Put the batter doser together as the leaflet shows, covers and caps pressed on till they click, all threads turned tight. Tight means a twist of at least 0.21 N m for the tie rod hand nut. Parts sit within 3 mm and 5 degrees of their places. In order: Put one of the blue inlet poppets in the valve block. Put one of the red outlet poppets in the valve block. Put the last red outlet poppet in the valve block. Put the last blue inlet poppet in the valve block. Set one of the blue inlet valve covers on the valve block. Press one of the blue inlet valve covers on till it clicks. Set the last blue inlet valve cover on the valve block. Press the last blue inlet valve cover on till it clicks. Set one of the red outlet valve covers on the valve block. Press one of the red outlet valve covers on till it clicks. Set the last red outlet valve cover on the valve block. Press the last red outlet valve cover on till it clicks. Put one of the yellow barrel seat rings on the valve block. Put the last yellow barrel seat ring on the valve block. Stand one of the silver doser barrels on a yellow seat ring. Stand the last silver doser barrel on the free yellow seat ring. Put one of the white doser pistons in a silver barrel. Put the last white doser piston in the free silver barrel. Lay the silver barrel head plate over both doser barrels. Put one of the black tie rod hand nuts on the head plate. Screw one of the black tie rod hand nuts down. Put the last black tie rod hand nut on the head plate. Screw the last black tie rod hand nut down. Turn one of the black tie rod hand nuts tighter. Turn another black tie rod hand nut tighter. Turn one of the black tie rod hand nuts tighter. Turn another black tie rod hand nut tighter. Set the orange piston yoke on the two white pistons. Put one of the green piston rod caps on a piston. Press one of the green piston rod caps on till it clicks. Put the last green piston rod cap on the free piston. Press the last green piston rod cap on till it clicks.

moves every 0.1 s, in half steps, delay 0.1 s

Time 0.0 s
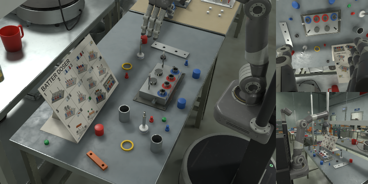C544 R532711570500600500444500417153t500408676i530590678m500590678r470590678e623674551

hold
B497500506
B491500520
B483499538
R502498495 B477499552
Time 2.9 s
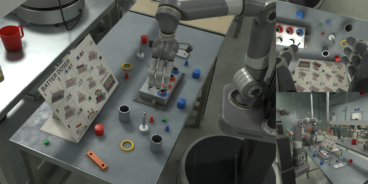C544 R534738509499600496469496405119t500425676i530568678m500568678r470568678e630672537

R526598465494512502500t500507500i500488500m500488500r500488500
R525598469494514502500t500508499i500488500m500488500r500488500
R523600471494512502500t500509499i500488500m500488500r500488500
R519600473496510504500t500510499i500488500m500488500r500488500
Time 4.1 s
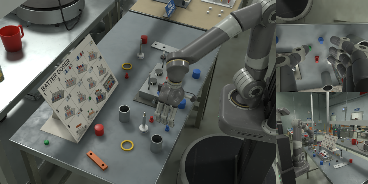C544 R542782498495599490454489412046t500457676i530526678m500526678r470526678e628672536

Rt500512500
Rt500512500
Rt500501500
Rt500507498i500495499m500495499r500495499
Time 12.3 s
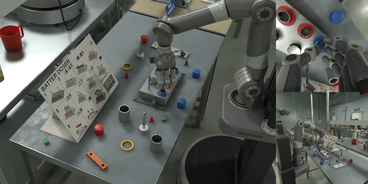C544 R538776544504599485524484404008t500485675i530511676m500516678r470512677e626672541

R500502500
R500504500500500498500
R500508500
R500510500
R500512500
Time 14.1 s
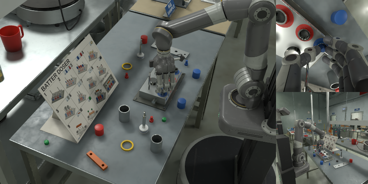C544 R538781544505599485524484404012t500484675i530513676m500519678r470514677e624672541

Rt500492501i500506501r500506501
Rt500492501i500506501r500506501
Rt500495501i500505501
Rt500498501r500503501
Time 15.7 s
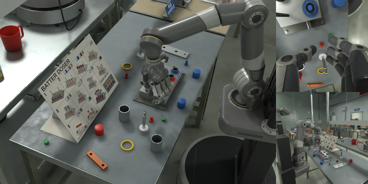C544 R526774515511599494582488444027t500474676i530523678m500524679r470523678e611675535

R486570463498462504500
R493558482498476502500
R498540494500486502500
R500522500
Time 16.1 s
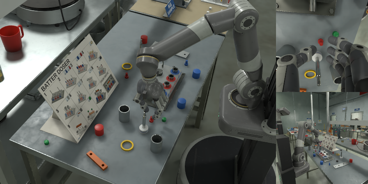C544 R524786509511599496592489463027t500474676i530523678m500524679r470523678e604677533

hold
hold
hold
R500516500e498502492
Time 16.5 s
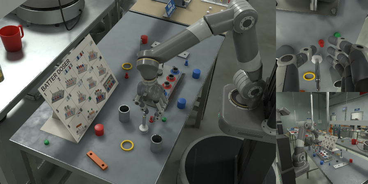C544 R524787509510599496592489463027t500474676i530523678m500524679r470523678e604677533

R502532500498500500500
R502534500
R500524502
R500512500
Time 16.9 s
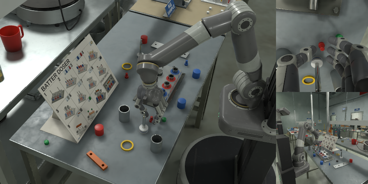C544 R524794510510599495592489463027t500474676i530523678m500524679r470523678e602678531

hold
hold
Rt500504500i500496500m500494499r500495500
Rt500510500i500495500
Rt500510500i500495500m500494500r500494500
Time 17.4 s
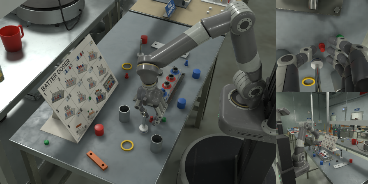C544 R524794509510599495592489463021t500477676i530521678m500520678r470521678e602678531

Rt500505500i500495500m500495500r500494500
Rt500504500i500495500m500495500r500494500
Ri500499500m500499500r500499500
Rt500505498i500498499m500498499r500499499
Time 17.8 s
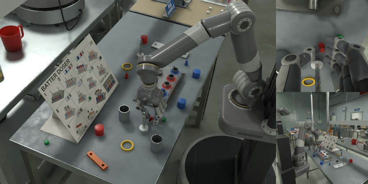C544 R524794509510599495592489463010t500483676i530516678m500516678r470515678e602678531

Rt500507497i500498498m500497498r500498498
Rt500507497i500497499m500496498
Rm500495498r500497499
Rm500494498
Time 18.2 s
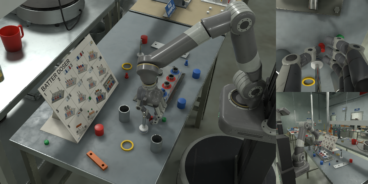C544 R524794509510599495592489463008t500486675i530513677m500517678r470512677e602678531

Rr500499500
hold
R500498500
R500484500500502500500
R500466502500506500500
R504442510500516500500
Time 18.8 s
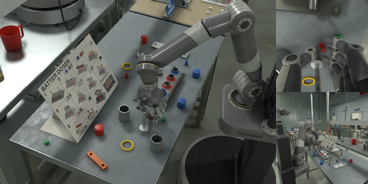C544 R524792509510599495592489462008t500486675i530513677m500517678r470512677e603678532

R507426518500526498500
R516418535500536498500
R522422555500546498500
R531436573498552498500
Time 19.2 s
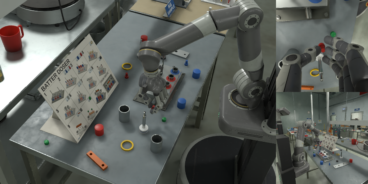C544 R527773517509599492577488438008t500486675i530513677m500517678r470512677e614674536

R536454584498554496500
R540472592498554496500
R540484594498554498500
R542496594498552498500
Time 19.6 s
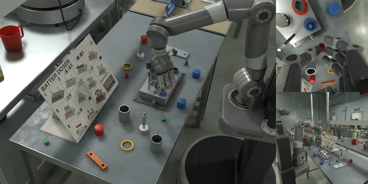C544 R535766535506599487549486414008t500486675i530513677m500517678r470512677e627672540

R540506592498548496500
R536522582500540498500
R527536567500532498500
R516540539500522498500
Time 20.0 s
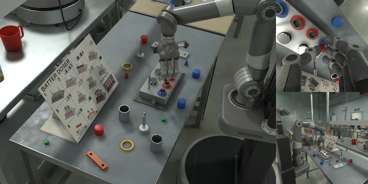C544 R543769554502599484517484403008t500486675i530513677m500517678r470512677e633672542

R507536518502512500500
R504522504502504500500
hold
R498500500
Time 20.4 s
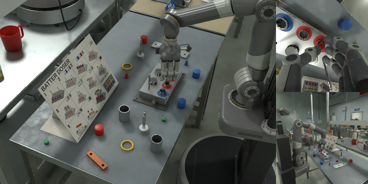C544 R544775557501599484509484402008t500486675i530513677m500517678r470512677e632672542

hold
R500500500
R500502500
R500506500
R500508500t500504499m500493498
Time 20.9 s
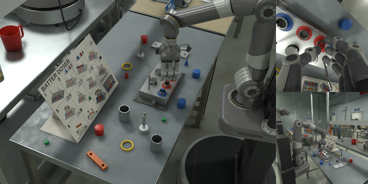C544 R544776558501599484509484402008t500486675i530513677m500517678r470512677e631672542

R500510500
R500512500
R500512500
R500512500
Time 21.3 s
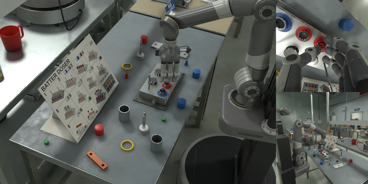C544 R544778558502599484509484402008t500486675i530513677m500517678r470512677e630672542

R500512500
R500512500
R500510500
hold
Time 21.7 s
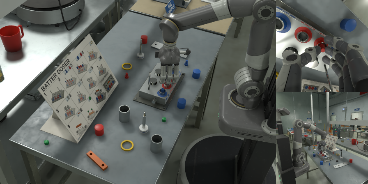C544 R544781558502599484509484402008t500486675i530513677m500517678r470512677e629672542

hold
Rt500503499i500499500m500494498
Rt500501500m500498500
Rt500499500i500501500m500501500r500501500
Rt500498500i500503500m500502500r500503500
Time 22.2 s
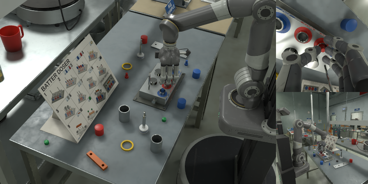C544 R544781557501599484509484402010t500485675i530513677m500518679r470512677e629672542

Rt500496500i500505500m500503499r500504500
Rt500495500i500506500m500504499r500505500
Rt500491501i500506501m500505500r500506501
Rm500502500r500505501
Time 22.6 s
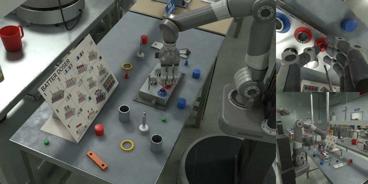C544 R544781558502599484509484402020t500479676i530519677m500522678r470518677e629672542

Rt500495500i500503501r500504501
Rt500498500m500499500
R500498500t500498500i500503500m500501500r500504501
R500484500t500498500
R500466502500502500500
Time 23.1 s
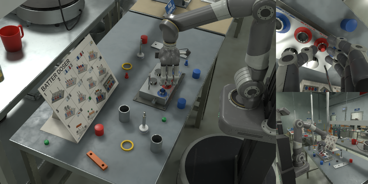C544 R544781558502599484509484402024t500476676i530522678m500523678r470522678e630672542

R494446504500508500500
R484430509500518500500
R463432522502526500500
R439442535502534500500
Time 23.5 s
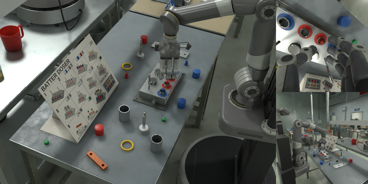C544 R540766560499599485497485401026t500474676i530523678m500524678r470523678e632672542

R422466544502540498500
R414490550502544498500
R412508550502546500500
R412518550502548502500
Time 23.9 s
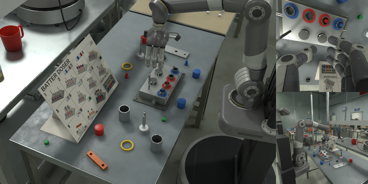C544 R524761569496599487469486406026t500474676i530523678m500524678r470523678e615674544

R414528550502548500500
R416538548502548500500e414530504
R424552543504544502500
R434562537504540502500
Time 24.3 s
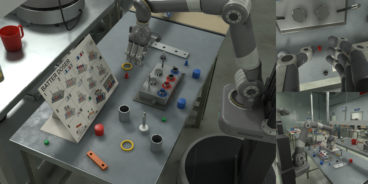C544 R505768580493599490437488423026t500474676i530523678m500524678r470523678e596681546

R449570528502534502500
R467574519500528502500
R484560509502518502500
R494542504502510502500
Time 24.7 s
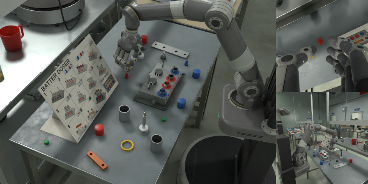C544 R496783585492599493421489440026t500474676i530523678m500524678r470523678e585687547

R500520500
R502506500
R500500500500500500500
hold
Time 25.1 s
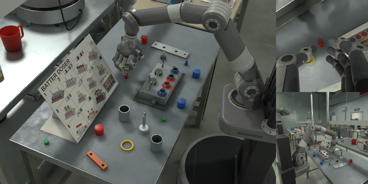C544 R495787585491599494419489443026t500474676i530523678m500524678r470523678e585687546

hold
R502518500
R502534500
R500534500
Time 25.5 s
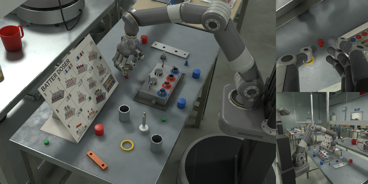C544 R495791585491599494419489443026t500474676i530523678m500524678r470523678e584688547

R500524500
R502514500
hold
hold
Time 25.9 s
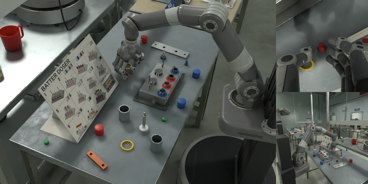C544 R496795585491599494419489443026t500474676i530523678m500524678r470523678e582688547

Rt500504500i500496500m500496500r500495500
Rt500510500i500490500m500490500
Rt500507500i500496500m500495500r500495500
Ri500495500m500495500r500494500
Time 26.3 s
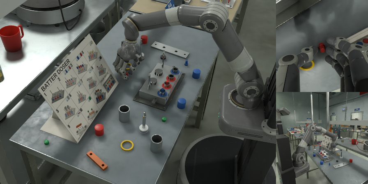C544 R496794585491599494419489443014t500481676i530517678m500517678r470519678e583688547

Rt500504500i500497500m500496500r500495500
Rt500502499i500498499m500498499r500499499
Rt500502500i500497500m500497500r500497500
Rt500502499i500500499m500499499r500499499
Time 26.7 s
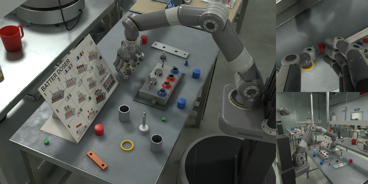C544 R496794585491599494419489443010t500483676i530514678m500516678r470515678e583688547

Rt500504498i500499500m500497499r500497499
Rt500507497i500498499m500496498r500496499
Rr500497499
Rm500495498
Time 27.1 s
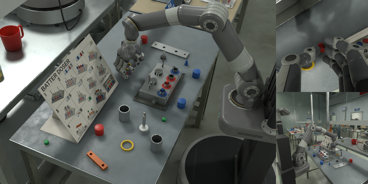C544 R496794585491599494419489443008t500485675i530513677m500516678r470512677e583688547

Rt500504499
Ri500499500m500494498
hold
R500496500
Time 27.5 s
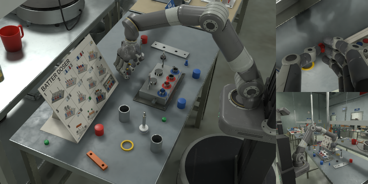C544 R496794585491599494419489443008t500485675i530512677m500516678r470511677e583688547

R500482500i500499500
R502462500t500505498m500493498
R512438497500500502500r500499500
R526422493
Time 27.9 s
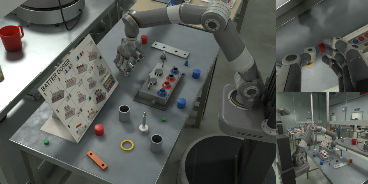C544 R496786585490599494419489442008t500485675i530511677m500516678r470511677e587686546

R548416488498500500500
R567424483498500500500
R585440478498500500500
R597458474498500500500
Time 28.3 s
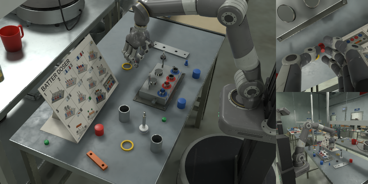C544 R511770582489599493419487443008t500485675i530511677m500516678r470510677e605677544

R603474471498500500500
R605486471498500500500
R607496471498500500500
R605506471
